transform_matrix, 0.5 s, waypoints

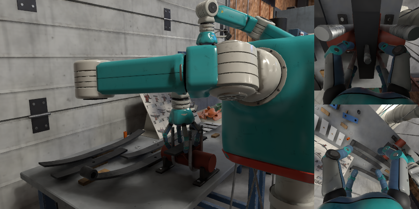R 398 -132 371, 0 0 -100, 0 100 0, 76, tips 0 -48 123, 41 0 123, 0 41 123, -41 0 123. L 307 126 108, -2 -4 -100, -60 -80 4, 76, tips 0 44 123, 45 0 123, 0 -45 123, -45 0 123. Base. Camera -201 705 381, 72 -67 -17, -68 -73 -3
right matrix: -1.000 0.002 -0.001 0.398 0.002 1.000 0.001 -0.132 0.001 0.001 -1.000 0.371; gripper: 0.076; thumb: 0.000 -0.048 0.123; index: 0.041 0.000 0.123; middle: 0.000 0.041 0.123; ring: -0.041 0.000 0.123
left matrix: 0.801 -0.598 -0.015 0.307 -0.598 -0.801 -0.039 0.126 0.011 0.040 -0.999 0.108; gripper: 0.076; thumb: 0.000 0.044 0.123; index: 0.045 0.000 0.123; middle: 0.000 -0.045 0.123; ring: -0.045 0.000 0.123
base: 0.000 0.000 0.000

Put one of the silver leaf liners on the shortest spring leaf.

right matrix: -1.000 0.000 -0.002 0.409 0.000 1.000 0.000 -0.142 0.002 0.000 -1.000 0.351; gripper: 0.077; thumb: 0.000 -0.045 0.123; index: 0.045 0.000 0.123; middle: 0.000 0.045 0.123; ring: -0.045 0.000 0.123
left matrix: 0.801 -0.598 -0.016 0.307 -0.598 -0.801 -0.038 0.126 0.010 0.040 -0.999 0.133; thumb: 0.000 0.045 0.123
base: 0.000 0.000 0.001
